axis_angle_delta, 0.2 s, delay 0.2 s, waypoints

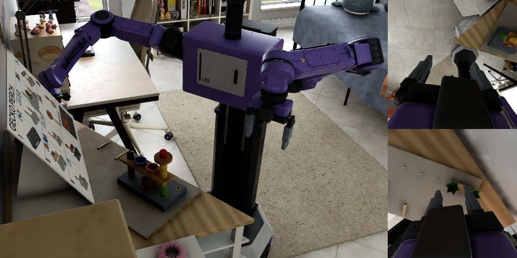R 571 -465 121, 31 13 -94, 38 -93 -1, 53. L 492 309 367, -3 0 -100, -1 -100 0, 94. Base. Camera 1389 581 1006, -72 -40 -56, -51 86 3

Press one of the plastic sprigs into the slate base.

right position: 0.9 0.5 -3.0; rotation: -0.89 -0.38 -0.26 0.2
left position: 0.0 0.0 0.0; rotation: -0.36 0.91 0.19 0.3
base: -0.1 -0.1 0.0
